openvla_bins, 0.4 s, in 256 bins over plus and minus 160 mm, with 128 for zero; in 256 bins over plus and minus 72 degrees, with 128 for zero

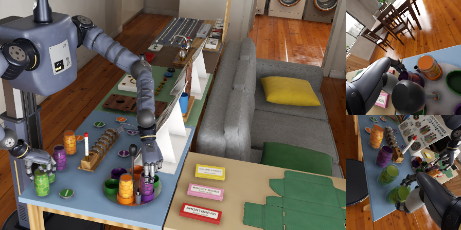R -496 223 1511, -7 88 48, 83 -21 51, 48, tips 15 15 124, 24 78 125, 6 78 125, -10 40 66, -21 39 59. L -98 233 1525, -5 89 46, -27 -46 85, 44, tips 15 -17 124, 24 -75 125, 7 -75 126, -10 -42 56, -22 -42 51. Base. Camera 1034, 7 -88 -48

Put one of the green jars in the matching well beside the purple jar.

128 128 128 128 128 128 83 128 137 127 127 126 127 128 126 127 128 128 126 128 128 127 128 129 128 128 128 128 76 128 130 128 128 127 128 128 128 128 128 128 128 128 128 128 128 128 128
